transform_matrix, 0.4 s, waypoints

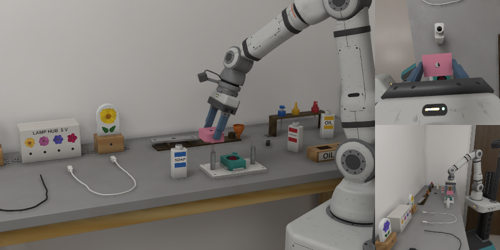R 492 89 133, 17 31 -93, 88 -47 1, 69. Base. Camera -552 1331 613, 65 -71 -27, -74 -68 -1
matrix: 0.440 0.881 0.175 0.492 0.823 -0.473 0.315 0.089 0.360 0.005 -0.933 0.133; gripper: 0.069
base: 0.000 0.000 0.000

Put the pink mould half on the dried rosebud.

matrix: 0.414 0.896 0.162 0.464 0.837 -0.445 0.319 0.021 0.358 0.003 -0.934 0.090; gripper: 0.061
